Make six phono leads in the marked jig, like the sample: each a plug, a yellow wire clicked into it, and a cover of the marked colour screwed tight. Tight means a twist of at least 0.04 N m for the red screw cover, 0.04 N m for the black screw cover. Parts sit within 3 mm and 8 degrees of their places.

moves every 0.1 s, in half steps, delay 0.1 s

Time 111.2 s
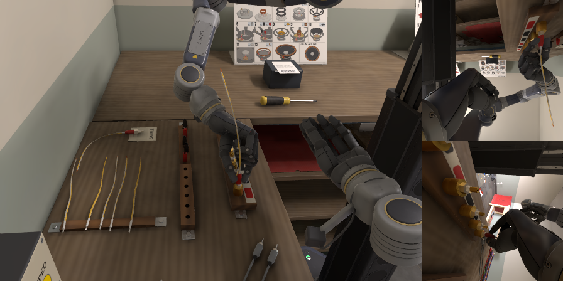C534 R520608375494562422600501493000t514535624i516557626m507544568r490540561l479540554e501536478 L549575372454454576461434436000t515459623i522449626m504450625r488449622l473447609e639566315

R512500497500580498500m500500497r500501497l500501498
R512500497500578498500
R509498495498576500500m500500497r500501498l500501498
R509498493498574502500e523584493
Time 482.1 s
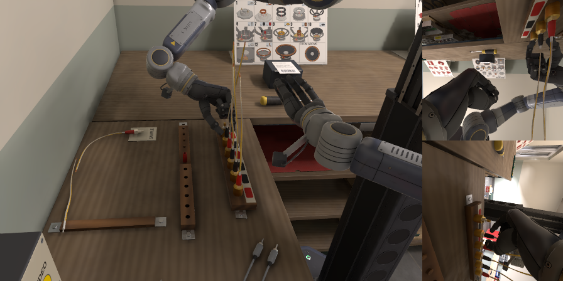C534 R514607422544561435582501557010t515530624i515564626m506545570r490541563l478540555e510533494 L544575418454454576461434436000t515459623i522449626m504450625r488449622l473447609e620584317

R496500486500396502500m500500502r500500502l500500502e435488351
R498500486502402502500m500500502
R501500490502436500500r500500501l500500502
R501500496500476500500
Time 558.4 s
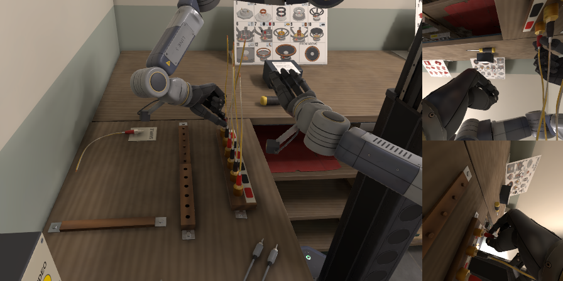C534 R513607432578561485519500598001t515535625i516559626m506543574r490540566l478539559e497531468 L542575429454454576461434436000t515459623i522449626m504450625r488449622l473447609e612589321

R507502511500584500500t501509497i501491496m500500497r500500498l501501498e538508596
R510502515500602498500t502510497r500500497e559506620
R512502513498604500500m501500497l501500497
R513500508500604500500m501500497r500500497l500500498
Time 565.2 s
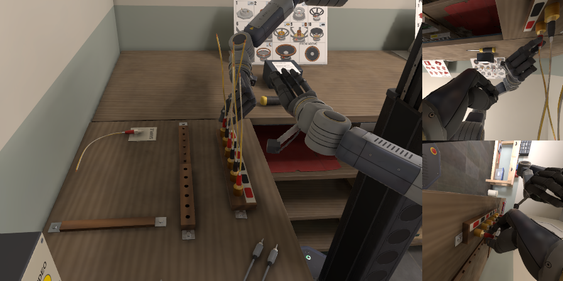C534 R515607433444562444571500429003t515534624i516558626m506545563r490542556l478542550e574534523 L543575430454454576461434436000t515459623i522449626m504450625r488449622l473447609e612589321

R484500504500394500500t499496500i499504500
R486498500500394500500t500497500i499505500m500501503r500498503l500499501
R487498496500394500500m500499507r500498506l501498505
R489498493500394500500i500501499m500499504r500499505l500499504
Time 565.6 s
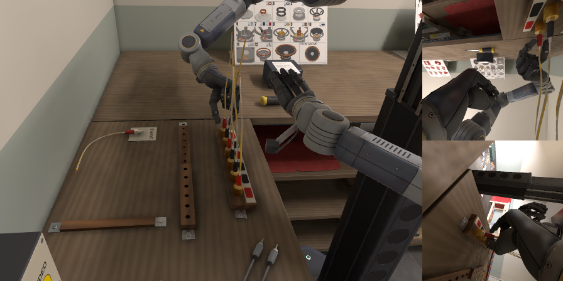C534 R514607433501561421600500502009t514530624i515563626m506545565r490541558l478541551e538534516 L542575430454454576461434436000t515459623i522449626m504450625r488449622l473447609e612589321

R489498491500394502500m500499506r500500503l501499506
R491500489502394502500i500499500m500499505r500500502
R492500487502394502500m500500505r500500502l501499504
R494500487502394500500r500500502l500500502
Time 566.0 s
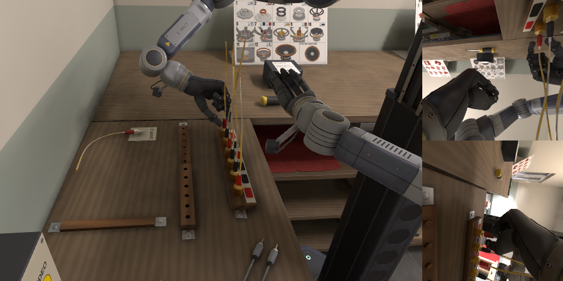C534 R513607432557561446568501573008t515530624i515564626m507543572r490541563l479539558e509534493 L542575430454454576461434436000t515459623i522449626m504450625r488449622l473447609e612589321

R498500486502402500500r500500502e444478374
R501500490500438500500r500500502e467476413
Re490490469
R502500504500496502500r500500501
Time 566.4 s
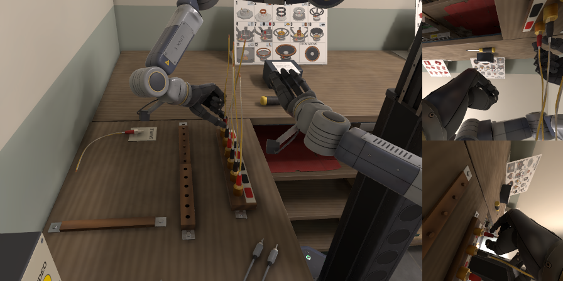C534 R513607431578561486518500598009t515530624i515563626m507544574r490541565l479539559e496530468 L542575429454454576461434436000t515459623i522449626m504450625r488449622l473447609e612589321

hold
hold
hold
Rt500504500i501494500
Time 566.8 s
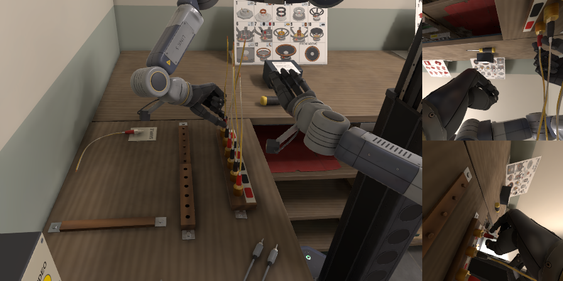C534 R513607432577562486517500599009t515530624i515563626m507544574r490541566l479539559e496530467 L542575430454454576461434436000t515459623i522449626m504450625r488449622l473447609e612589321

R504500500500502500500
Rt500504500i501493500
R502502502500508500500t500504500i500494500
R505502505500544500500t500501500i500497499
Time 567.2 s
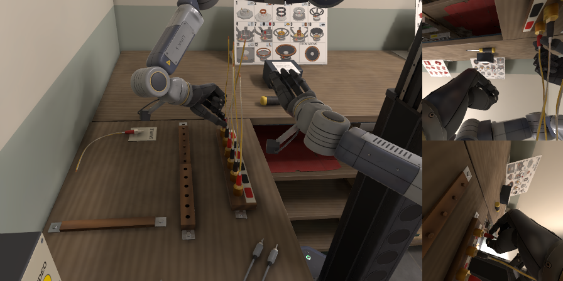C534 R513607432577562485519500598002t515533624i516558626m507544574r490541566l479539559e496530468 L542575429454454576461434436000t515459623i522449626m504450625r488449622l473447609e612589321

R507502511500584500500t501505498i501494497m500500499r500500499l500500499
R510502513498602500500t502508497i502490496m500500497r500500497l501500497
R512500513500606500500
R513500508500606500500t502509498m500500497r500500497l501501497
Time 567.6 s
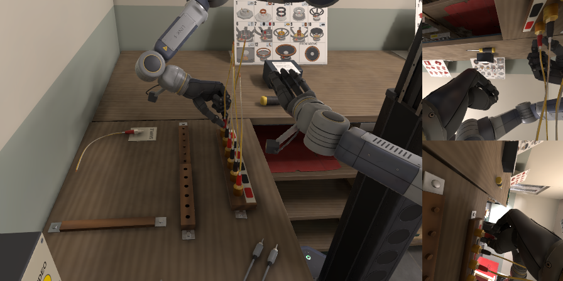C534 R514608433554562443573500569001t514534624i516556625m507544572r490540564l479539558e504532487 L542575430454454576461434436000t515459623i522449626m504450625r488449622l473447609e612589321

R515500504500604500500t502508498m500500497r500500497e619502616
R516500502500604500500m500500497l500500498e638498604
R516500500500604500500m500500497r500500497l500500498e654498587
R518500498500604500500e666502566
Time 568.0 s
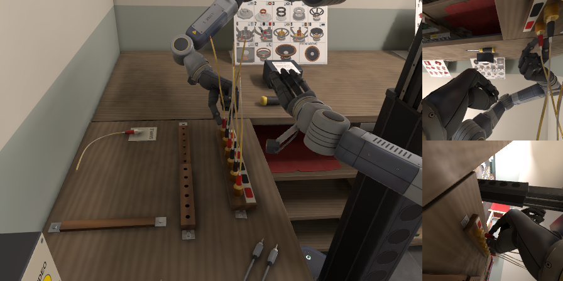C534 R514608433496562421600500495001t514534624i516556626m507544568r490540560l479540555e530532513 L542575430454454576461434436000t515459623i522449626m504450625r488449622l473447609e612589321

R517502494500604500500m500500497r500501497l500501498e671502545
R515502490500604502500
R511500489500598502500m500500497l500501498
R507498493500560500500r499501499
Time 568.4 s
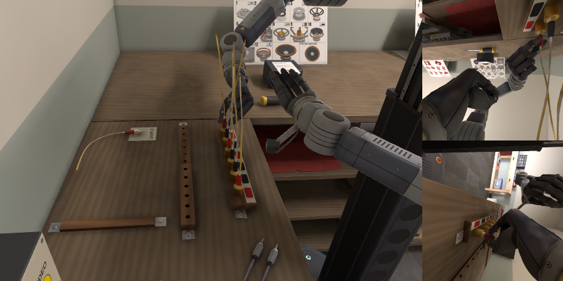C534 R515608432441562447567500425001t514534624i516556626m507544565r490541557l479541552e567533523 L542575430454454576461434436000t515459623i522449626m504450625r488449622l473447609e612589321

R502500498500520500500
hold
Rm500501499r500501499l500501499
R502500500
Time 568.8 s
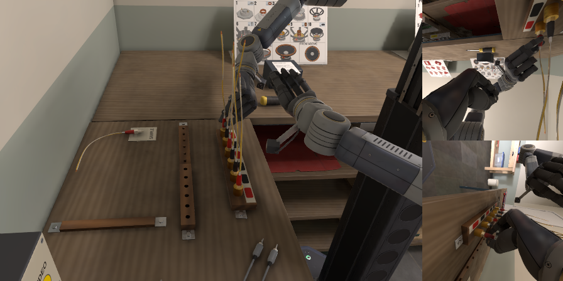C534 R515607432433562459552499415001t515535624i516556626m507544563r490542557l478541551e578534522 L542575430454454576461434436000t515459623i522449626m504450625r488449622l473447609e612589321

Rt501505499i501495499
Rt500501500i500499500m500499501r500500501l500499501
R500498502502482502500t500499500i500501500r500499501
R495498505502442502500t500497500i500502500
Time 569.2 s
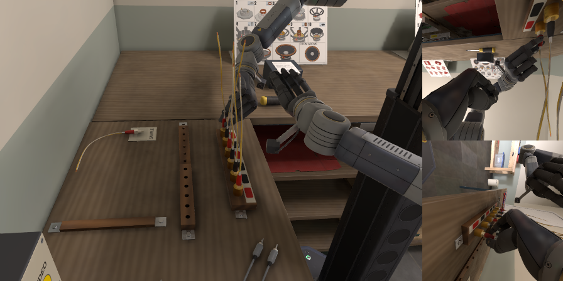C534 R515607432434562457554500416002t515534624i516557626m507545563r490542556l478542551e578534522 L542575430454454576461434436000t515459623i522449626m504450625r488449622l473447609e612589321

R491498507500408500500t500496499i499503499
R487498508500396498500t500496500i499503500
R484500504500394500500t500499500i499504500m500500501r500500501l501500501
R486500498500394500500i500503500m500500502r500499502
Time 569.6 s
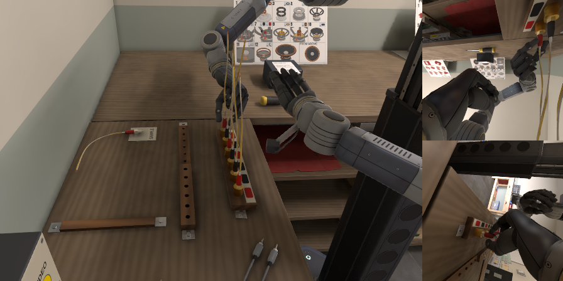C534 R514607433474562425595500468008t515530624i516561626m507544564r490542557l478541552e553532522 L542575430454454576461434436000t515459623i522449626m504450625r488449622l473447609e612589321

R487498494500394500500l500500502
R489498493500394500500m500498504r500498503l500500503
R491500491502394500500m500498504r500498503l501498505
R493500489502394502500m500499504r500498503
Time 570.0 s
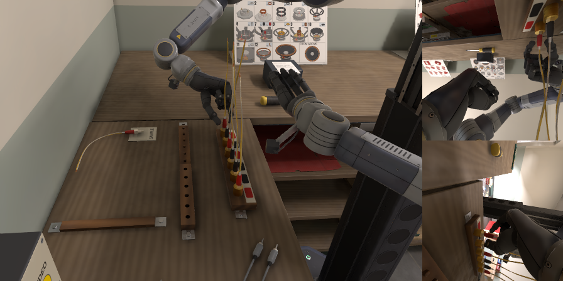C534 R513607433536561429589500545008t515530624i516563626m507543568r490540560l478541555e519532504 L542575430454454576461434436000t515459623i522449626m504450625r488449622l473447609e612589321

R494500487500394502500r500500502l501499503
R496500484500394500500m500500502r500500502l500500502
R499500488502410500500m499500502
R501500494502450502500m499500502r500500502l500500501
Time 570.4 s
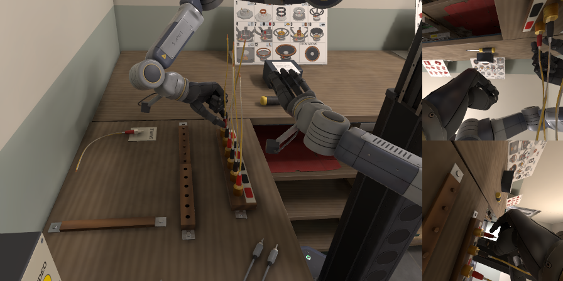C534 R513607432575561476531500595007t515530624i516563626m507542571r490539564l479539559e499532476 L542575429454454576461434436000t515459623i522449626m504450625r488449622l473447609e612589321

Rm500500502r500501501
Rm500501502r500501501
Rr500501501
Rm500501501
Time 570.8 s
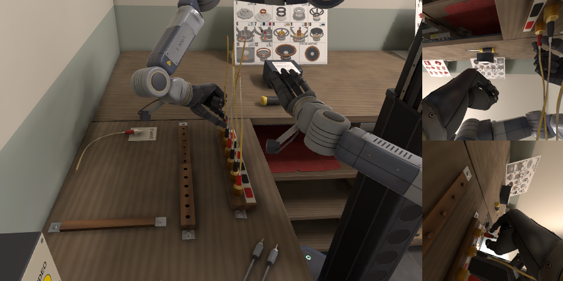C534 R513607432578562486518500598008t515530624i516563626m506543573r490540565l479539559e497531468 L542575430454454576461434436000t515459623i522449626m504450625r488449622l473447609e612589321

Rt500502500i500497500
Rt500504500i500494500
Ri500494500
R502500500t500504501i500494500
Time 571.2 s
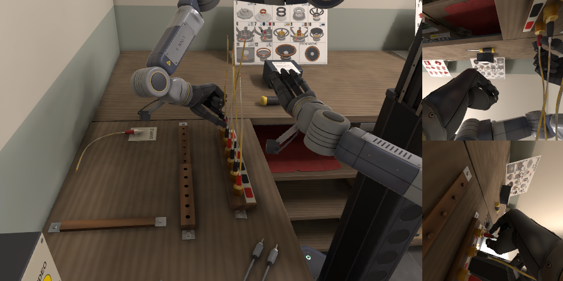C534 R513607432577562486518500598003t515533624i516559626m506543574r490540566l479539559e497531468 L542575429454454576461434436000t515459623i522449626m504450625r488449622l473447609e612589321

R502502500500504500500t500504500i501494500
R503502506500536500500t501502499i501496498e513502539
R505502511498578500500t501506497i501492496m500500498r500501498l500500498
R510502513498600500500t502508497i502491496m500500497r500500497l501500497
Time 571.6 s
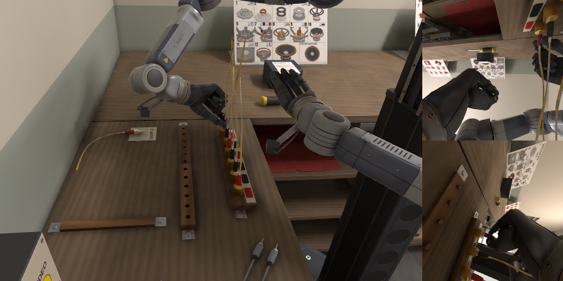C534 R513607432573562471537500593001t514534625i516557626m506543574r490540565l479539559e498531472 L542575429454454576461434436000t515459623i522449626m504450625r488449622l473447609e612589321

R512500513500604500500t502509497m500500497r500500497
R513500510500606500500m500500497r500500497l501501497e596504625
R515500506500606500500m500500497r500500497
R516500502500604500500m500500497r500500497l500500498
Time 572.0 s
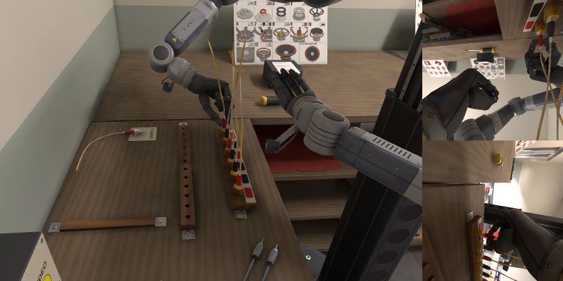C534 R514608433530562427592500539000t514535624i517556625m506544570r490540561l479540555e514533500 L542575430454454576461434436000t515459623i522449626m504450625r488449622l473447609e612589321

R516500500500604500500t503508498m500500497r500500497l500500498
R516500498500606500500
R515502494500606500500m500500497r500501498l500501498
R515502492500606500500
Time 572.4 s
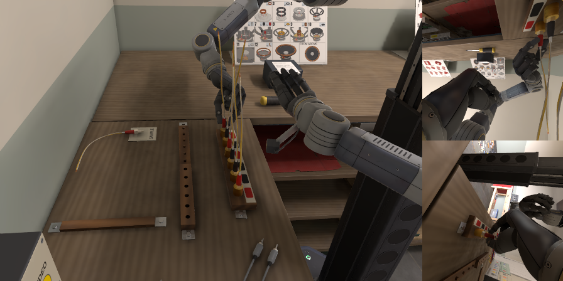C534 R515608433469562428592500460000t514535624i517557625m507544567r490540558l479540553e547533520 L542575430454454576461434436000t515459623i522449626m504450625r488449622l473447609e612589321

R513500490500602500500i501491497m500500497r499501498
R507498493500568502500
R503500496500526502500m500501498r500501499l500501499
hold
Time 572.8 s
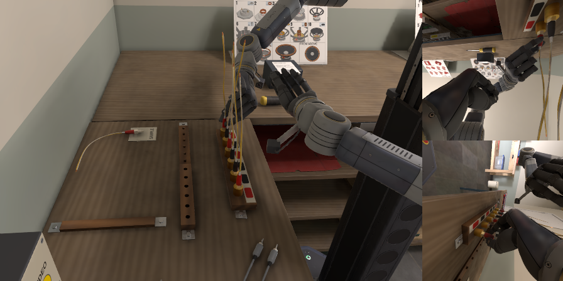C534 R515607432433561458553500415000t515535624i516557625m507544563r490541557l479541552e578534522 L543575429454454576461434436000t515459623i522449626m504450625r488449622l473447609e612590321

R500500500
Rr499501499
Rt502505498i501494498
Rt500501500i500498500r501500500
